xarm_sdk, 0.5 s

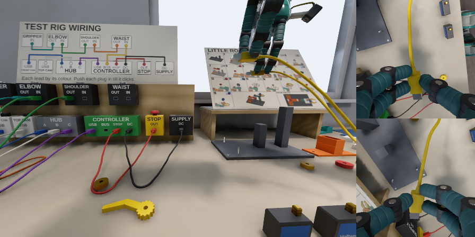R 518 -219 252, 3 11 -99, -93 38 1, 8, tips 0 -12 143, 12 13 145, -12 14 146. L 408 -129 256, 7 10 -99, -96 28 -4, 8, tips 0 12 144, 12 -12 146, -12 -13 147. Base. Head 0 9. Camera 189 0 172, 99 0 -16, 0 -100 0
right.set_servo_cartesian([517.8, -218.6, 251.7, 179.2, 6.2, -112.2])
right.set_gripper_position(54)
right.move_thumb(0.0, -11.6, 143.2)
right.move_index(11.5, 12.7, 145.2)
right.move_middle(-11.5, 14.2, 145.7)
left.set_servo_cartesian([408.5, -128.7, 255.6, -177.8, 6.4, -106.1])
left.set_gripper_position(53)
left.move_thumb(0.0, 12.5, 144.4)
left.move_index(11.5, -12.2, 145.6)
left.move_middle(-11.5, -12.9, 146.8)
base.move(0.0, 0.0, 0.0)
head.move(0.0, 9.2)

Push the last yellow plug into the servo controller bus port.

right.set_servo_cartesian([514.9, -203.1, 250.6, 178.6, 6.4, -127.9])
right.set_gripper_position(0)
right.move_thumb(0.0, 3.3, 135.9)
right.move_index(11.5, -0.2, 139.8)
right.move_middle(-11.5, 0.2, 140.2)
left.set_servo_cartesian([437.7, -98.7, 255.4, -177.4, 6.6, -127.4])
left.set_gripper_position(0)
left.move_thumb(0.0, -5.7, 135.3)
left.move_index(11.5, 1.8, 139.5)
left.move_middle(-11.5, 4.3, 139.7)
base.move(0.1, 0.2, 0.0)
